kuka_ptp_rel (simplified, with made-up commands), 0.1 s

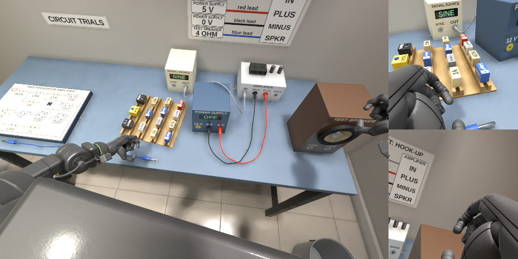R joints 18 95 -39 137 -4 -37 118, 478 -292 1106, 54 31 -78, 84 -21 50, 13, tips 14 21 91, 14 58 91, 6 37 62, -8 34 55, -18 33 50. L joints -45 53 7 120 -121 23 -149, 332 285 866, 9 -58 -81, -99 -17 2, 13, tips 14 -22 91, 14 -58 91, 5 -36 63, -8 -34 56, -18 -33 50. Torso joints 809. Base. Head 16 58. Camera 117 19 1464, 51 14 -85, 27 -96 0

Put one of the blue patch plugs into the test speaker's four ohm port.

R: PTP_REL {A1 -0.03, A2 -0.06, A3 -0.08, A4 -0.03, A5 -0.17, A6 -0.01, A7 0.07}
R: GRIP(12.8)
L: PTP_REL {A1 -0.40, A2 -0.45, A3 0.37, A4 -0.09, A5 -0.70, A6 0.27, A7 -0.73}
L: GRIP(12.6)
